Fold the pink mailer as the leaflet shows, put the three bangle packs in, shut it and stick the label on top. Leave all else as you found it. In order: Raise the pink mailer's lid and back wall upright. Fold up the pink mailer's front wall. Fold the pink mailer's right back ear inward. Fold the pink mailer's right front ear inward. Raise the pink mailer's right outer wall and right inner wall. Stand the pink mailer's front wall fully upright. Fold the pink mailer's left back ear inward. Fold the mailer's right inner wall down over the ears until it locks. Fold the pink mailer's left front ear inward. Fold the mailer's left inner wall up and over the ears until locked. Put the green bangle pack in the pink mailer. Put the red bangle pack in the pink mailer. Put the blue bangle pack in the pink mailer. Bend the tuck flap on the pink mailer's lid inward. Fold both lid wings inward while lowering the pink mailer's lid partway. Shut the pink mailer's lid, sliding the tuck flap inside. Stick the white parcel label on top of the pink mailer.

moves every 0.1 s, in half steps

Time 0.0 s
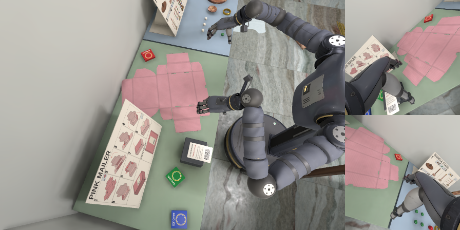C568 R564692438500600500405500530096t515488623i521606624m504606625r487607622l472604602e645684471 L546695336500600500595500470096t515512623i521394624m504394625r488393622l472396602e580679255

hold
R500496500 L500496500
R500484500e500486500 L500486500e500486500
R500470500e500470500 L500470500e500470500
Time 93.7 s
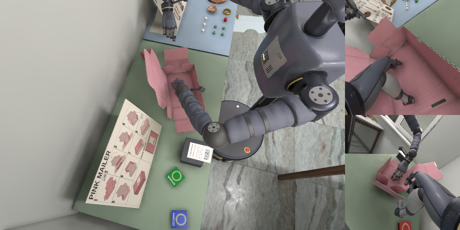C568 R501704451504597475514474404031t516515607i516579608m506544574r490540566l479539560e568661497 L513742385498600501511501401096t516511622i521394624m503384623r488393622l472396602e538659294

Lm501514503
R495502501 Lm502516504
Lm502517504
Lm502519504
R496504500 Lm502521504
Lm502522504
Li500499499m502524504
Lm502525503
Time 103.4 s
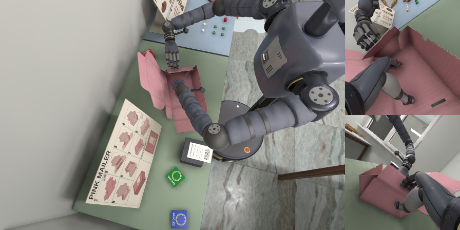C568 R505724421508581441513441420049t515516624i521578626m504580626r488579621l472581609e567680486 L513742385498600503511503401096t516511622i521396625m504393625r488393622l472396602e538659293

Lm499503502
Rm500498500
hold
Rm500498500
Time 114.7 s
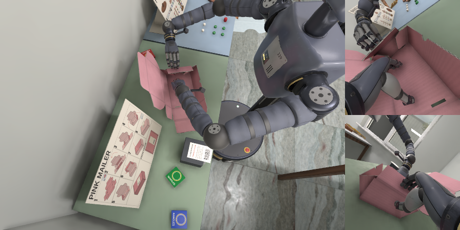C568 R506724421508580441513441421047t515516624i521578625m504578625r488579621l472581609e567680486 L513742385498600503511503401096t516511622i521396625m504394626r488393622l472396602e538659293

hold
hold
Lm499504502
hold
hold
Rm499500500
hold
hold
Lm500504502
Lm500504501
hold
Rm500501500
Ri500499500
Rm501500501
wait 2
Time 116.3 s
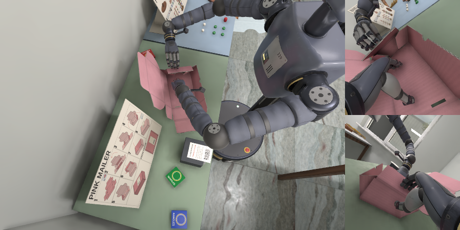C568 R506724421508580441513441421047t515516624i521578625m504578626r488579621l472581609e567680486 L513742385498600502511503401096t516511622i521396625m504393625r488393622l472396602e538659294

Lm499505503
hold
hold
hold
hold
hold
hold
Rm500501500
hold
hold
hold
Lm499505503
hold
Ri500501500
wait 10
Rm500500501
hold
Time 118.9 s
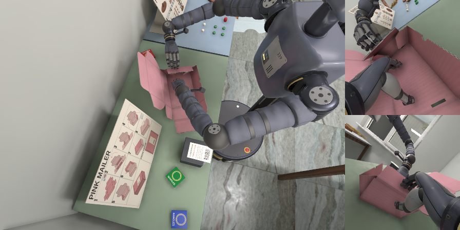C568 R506724421508580441512441420047t515516624i521578625m504578625r488579621l472581609e567680486 L513742385498600503511503401096t516511622i521396625m504394625r488393622l472396602e538659293

hold
hold
Lm500504502
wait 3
Rm500500499
hold
hold
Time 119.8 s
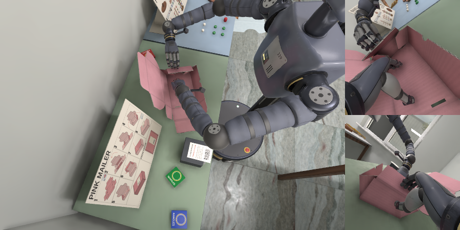C568 R506724421509580441513441421047t515516624i521578625m504578625r488579621l472581609e567680486 L513742385498600503511503401096t516511622i521396625m504394625r488393622l472396602e538659293

Ri500499500
Lm499504502
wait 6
Ri500499501m500500501
hold
hold
Ri500499500
hold
hold
hold
Ri500499499
Rm500500499
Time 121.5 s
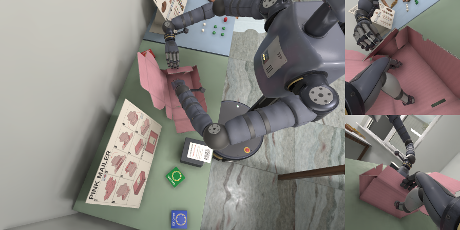C568 R506724421508580441513441421047t515516624i521578626m504578625r488579621l472581609e567680486 L513742385498600503511503401096t516511622i521396625m504394625r488393622l472396602e538659294

hold
Ri500501500
hold
hold
Rm500500501
hold
hold
hold
Rm500501500
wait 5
Rm500501501
hold
hold
hold
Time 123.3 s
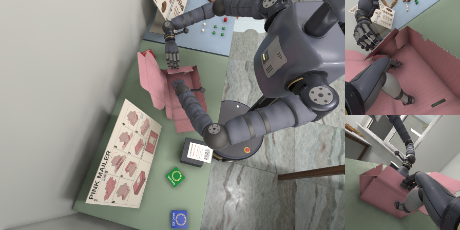C568 R506724421508580441513441420047t515516624i521578625m504578625r488579621l472581609e567680486 L513742385498600503511503401096t516511622i521396625m504394625r488393622l472396602e538659294

hold
hold
hold
hold
Rm500502500
hold
hold
Rm500502501
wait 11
Rm500501500
hold
hold
Rm500501501
hold
hold
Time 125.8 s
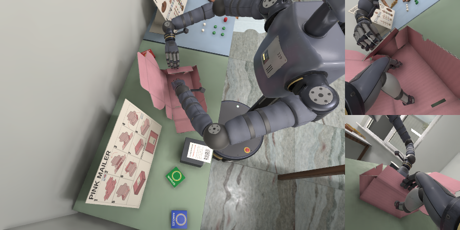C568 R506724421508580441513441420047t515516624i521578625m504578625r488579621l472581609e567680486 L513742385498600503511503401096t516511622i521396625m504394625r488393622l472396602e538659294

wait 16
Rm500501500
hold
hold
hold
hold
hold
hold
hold
hold
hold
hold
hold
Ri500500501m500501501
hold
hold
hold
hold
Ri501500499
hold
hold
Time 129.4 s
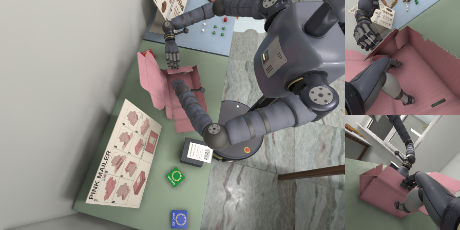C568 R506724421508580441513441421047t515516624i521578625m504578626r488579621l472581609e567680486 L513742385498600503511503401096t516511622i521396625m504394625r488393622l472396602e538659294

hold
Ri499500500
hold
hold
Rm500500499
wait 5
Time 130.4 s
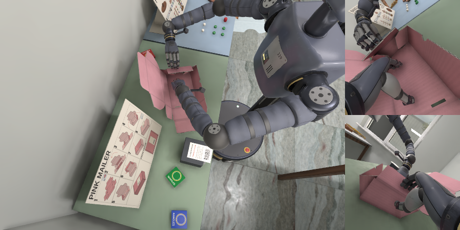C568 R506724421509580441513441420047t515516624i521578625m504578625r488579621l472581609e567680486 L513742385498600503511503401096t516511622i521396625m504394625r488393622l472396602e538659294

R492498521505500499500t500499501i501501501m500501501r500501500l500501500
R490492543510500499500i501502501
R488492554513500501500t500499500e502470520
R487496553515500502500
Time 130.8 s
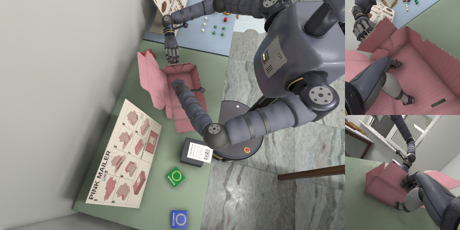C568 R504722430508585448513447416050t515515625i522580626m504579626r488579621l472581609e567677488 L513742385498600503511503401096t516511622i521396625m504394625r488393622l472396602e538659294

R487500553518500501500
R488506551518500501500
R488510551518500501500i499500499
R489510549518500501500
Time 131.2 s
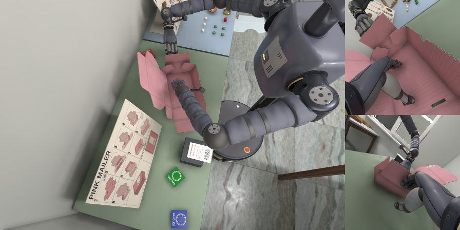C568 R503723442506591460514459410050t515515624i521579625m504579626r488579621l472581609e567672491 L513742385498600503511503401096t516511622i521396625m504394625r488393622l472396602e538659294

R487500548518500501500
R488490547515500502500
R491492530509500501500
hold
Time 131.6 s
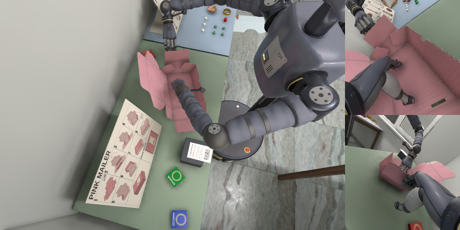C568 R501722450505595468514467407050t515515624i521580625m504579626r488579621l472581609e567669493 L513742385498600503511503401096t516511622i521396625m504394625r488393622l472396602e538659294

hold
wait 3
R494506499
hold
R493506500 Lm500505503
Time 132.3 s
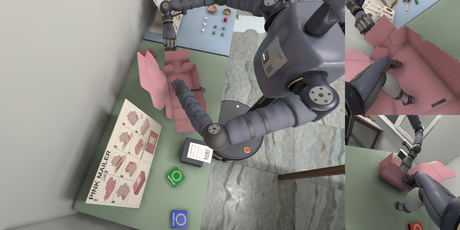C568 R501722449505595468514468406050t515515624i521580625m504579626r488579621l472581609e567669492 L513742385498600503511503401096t516511622i521396625m504394625r488393622l472396602e538659294

hold
hold
hold
hold
hold
hold
Lm499504502
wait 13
Lm499504502
Lm499504501
hold
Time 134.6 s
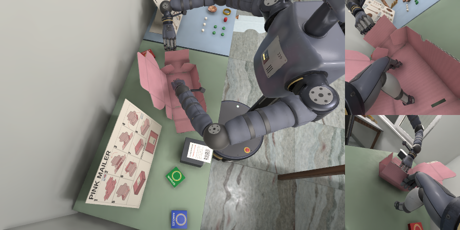C568 R501722449505595468514468406050t515515624i521580625m504579626r488579621l472581609e567669492 L513742385498600503511503401096t516511622i521396625m504394625r488393622l472396602e538659294

hold
hold
hold
hold
Lm499504503
hold
hold
Lm499505503
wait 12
Lm500504503
hold
hold
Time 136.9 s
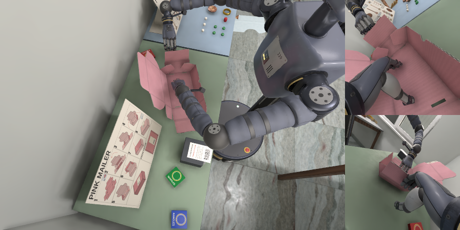C568 R501722449505595468514468406050t515515624i521580625m504579626r488579621l472581609e567669492 L513742385498600503511503401096t516511622i521396625m504394625r488393622l472396602e538659293

hold
hold
Lm499504502
hold
hold
hold
hold
hold
Lm499504501
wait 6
Lm499505503
hold
hold
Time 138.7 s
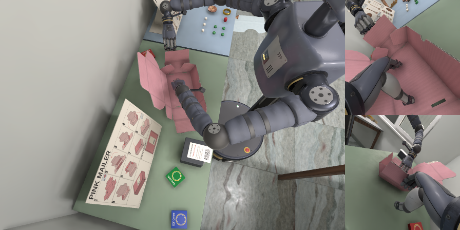C568 R501722449505595468514468406050t515515624i521580625m504579626r488579621l472581609e567669492 L513742385498600503511503401096t516511622i521396625m504394625r488393622l472396602e538659294

hold
hold
hold
hold
hold
hold
hold
Lm500505503
hold
hold
hold
hold
hold
hold
hold
hold
hold
Lm499505502
hold
hold
hold
hold
hold
hold
hold
Lm499504502
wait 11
R499462506503504499500t500503500i500498500m500497500r500498500l500499500e514474520
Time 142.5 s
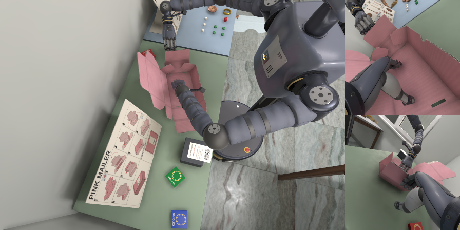C568 R501721449505595468514468406050t515515624i521580625m504579626r488579621l472581609e567669492 L513742385498600503511503401096t516511622i521396625m504394625r488393622l472396602e538659294

R506422509504510498500t500504500m500499500r500497500l500497500e529456536
R524418496508520498500t500512499i500494500m500497499e551450547
R542438474511528497500t500503499i500498500e572448551
R556466454512532496500t500498500m500499500e575446546
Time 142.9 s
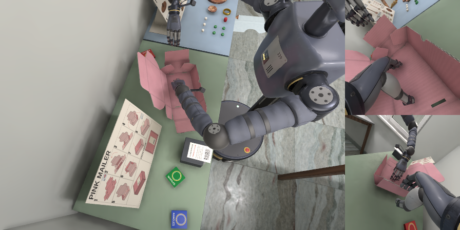C568 R509705447501597475497475403039t515522624i521575625m504576625r488577621l472579609e577658502 L513742385498600503511503401096t516511622i521396625m504394625r488393622l472396602e538659294

R564490441512532496500
R568504434512532496500
R567510431513532494500 Lm499504503
R561520427512532496500
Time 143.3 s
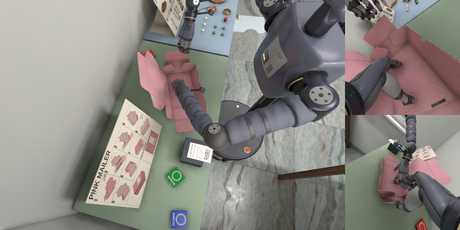C568 R523705435499599484476485404043t515518624i521576625m504576625r488577621l472578609e590648508 L513742385498600503511503401096t516511622i521396625m504394625r488393622l472396602e538659294

R551532423512532496500
R542540423512530496500
R535546427512530496500
R524560437512532496500
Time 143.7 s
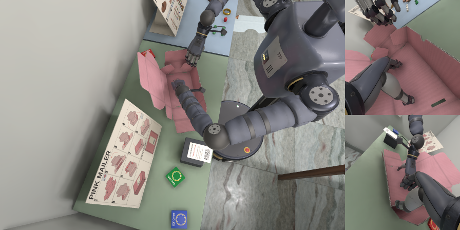C568 R535714417499600496452496413043t515518624i521576625m504576625r488577621l472578609e588652507 L513742385498600503511503401096t516511622i521396625m504393626r488393622l472396602e538659293

R512572449511532497500t500501500i500498500m500498500r500498500l500498500
R501558468508534498500t500506500
R493534489503536499500t500502500m500498500 Lm500505502
R489524498500536500500t500504500i500498500r500498500l500498500
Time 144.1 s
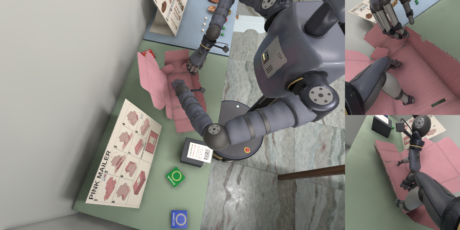C568 R537725411500600500431500428038t515521624i521574625m504574625r488575621l472577609e584665502 L513742385498600503511503401096t516511622i521396625m504393626r488393622l472396602e538659293

R491522499500534500500t501510498i500494499m500496499r500496500l500496500
R491522499500534500500t500499500i500499500m500499500
R489522498500534500500t500505499i500497500m500498500r500495500l500495500
R488520497500534500500t499498501i500500501m500498501r500498500l500498500 Lm499504502
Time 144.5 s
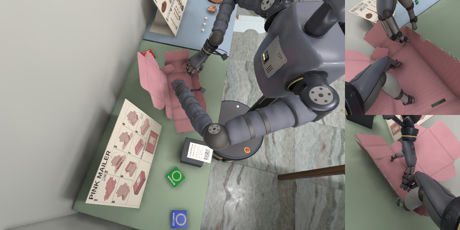C568 R536729410500600500414500448030t515526624i521571625m504572625r488570621l472571609e584673499 L513742385498600503511503401096t516511622i521396625m504394625r488393622l472396602e538659294

R485518498500534500500t500502500i500497500m500495500r500496500l500495500
R482516499500534500500t500502501i500496500m500495500r500496500l500495500
R480514498501534498500t500506500i500492500m500495500r500496500l500494500
R480512498501534498500t500503500m500495500r500496500l501494500e487536471
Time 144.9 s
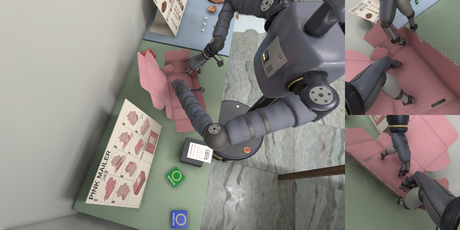C568 R533731409500600500404500473021t515529624i521565625m504565625r488565621l472565609e584682494 L513742385498600503511503401096t516511622i521396625m504394625r488393622l472396602e538659294

R480512498500532500500t500504500m500495500r500496500
R485508498500520500500t500499500i500498500m500497500r500495500l500497500
Rt500506498i500497499m500499499r500495500l500498500
R495504501t501515495i500493497m500498498
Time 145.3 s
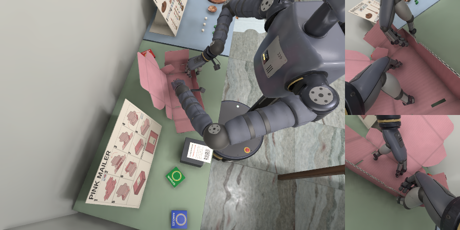C568 R531732409500600500401500485014t515532624i521560625m504561625r488559621l472561609e582686490 L513742385498600503511503401096t516511622i521396625m504394625r488393622l472396602e538659294

Rt502518494i500492497m500498498 Lm499505502
Rt502517494i500493498m500497499
Rt502513495i500495498
Rt501513495i500492497m500496499r500499500l500498500
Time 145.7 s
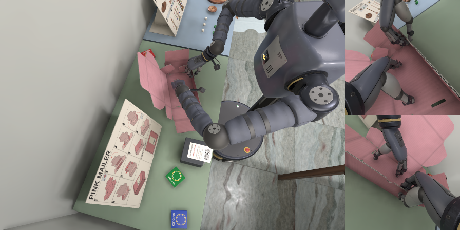C568 R531733409500600500401500485000t516543621i521556623m504558623r488558621l473561609e582686490 L513742385498600503511503401096t516511622i521396625m504394625r488393622l472396602e538659294

Ri499491497m500496499r500498500l500497500 Lm500505502
Rt501513495i499490497r500497500l500497500
Ri499489497m500497500
Rt502514494i500489496m500496499r500497499l500498500
Rt502515494i500488496r500497499l500498500
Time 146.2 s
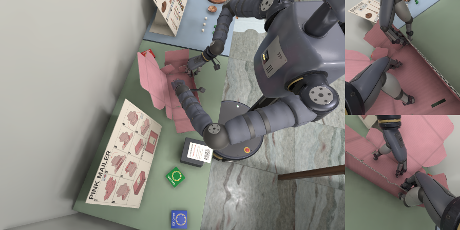C568 R531732409500600500401500484000t516542621i521555624m504556624r488556622l472557610e582686490 L513742385498600503511503401096t516511622i521396625m504393625r488393622l472396602e538659294

Rt502516494m500496499l500498500
Rt502517493
Ri499488495m500496499l500498500
hold
hold
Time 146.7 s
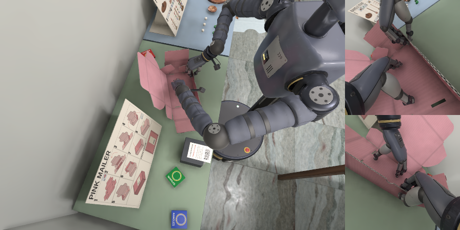C568 R531732409500600500401500484000t516542622i521554624m504555624r487556622l472555610e582686490 L513742385498600503511503401096t516511622i521396625m504393625r488393622l472396602e538659294

Rt502518492i499487495m501495498l501497499 Lm499505502
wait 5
Lm499505503
hold
Rt502519491i498487494l501499500
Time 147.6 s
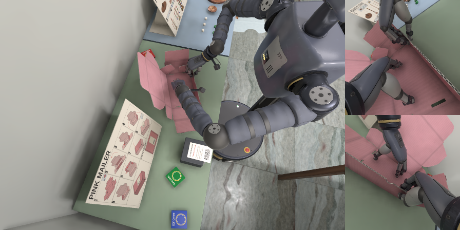C568 R531732409500600500401500484000t516542622i520554624m504555624r488555621l472554610e582686490 L513742385498600503511503401096t516511622i521396625m504394625r488393622l472396602e538659294

hold
hold
Lm500505503
hold
hold
hold
hold
Lm499505502
Rr500499500l500500499
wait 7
Ri500486494r500498499l500501500
hold
Rl501499500 Lm500505502
hold
hold
hold
hold
Lm499505502
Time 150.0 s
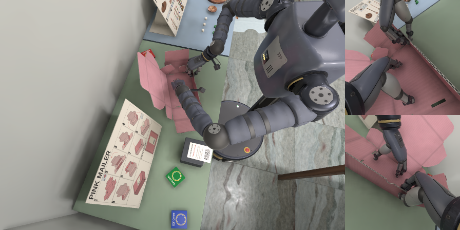C568 R531732409500600500401500484000t516542622i520554624m504555624r487555622l473555609e582686490 L513742385498600503511503401096t516511622i521396625m504394625r488393622l472396602e538659294

hold
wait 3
L508530491
Ri500485493r501499500l499500500 L506516490
R495504501 L505502491
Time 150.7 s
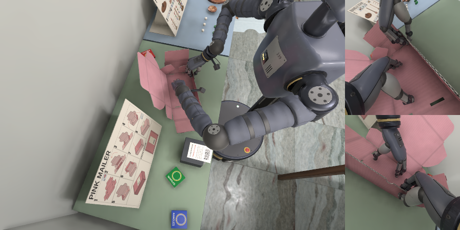C568 R531732409500600500401500484000t516541622i522553624m504555624r488555622l472555609e582686490 L513742384499600502511502401096t517509622i521396625m503391625r488393622l472396602e538659293

L505488496m501507502
L504476498t499502501
L501468498498498499500t497503501m501500499
L498466496501486498500t497503500m500496498
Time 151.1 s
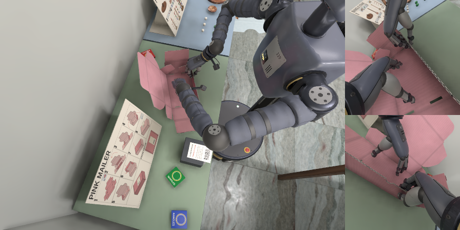C568 R531732409500600500401500485000t517541622i523553624m504554624r488555622l472555609e582686490 L514736384500600501513501401096t516512623i521396625m504398626r488393622l472396602e538655292

Rt501520491l501499500 L499468495502472497500t498501500e497462486
L501470491503466495500e501466479
L500472488505466496500e507484474
L500474484505464496500e512502468
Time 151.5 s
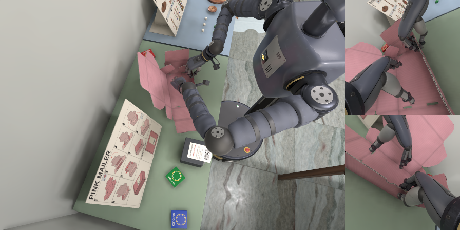C568 R531732409500600500401500484000t517541622i523553624m504554624r488555622l473555609e582686490 L514730382502600504534503406096t515512623i521396625m504394625r488393622l472396602e538649287

L502474480506464494500
L500476477506464494500
L498480476505466496500
L499482474505466496500
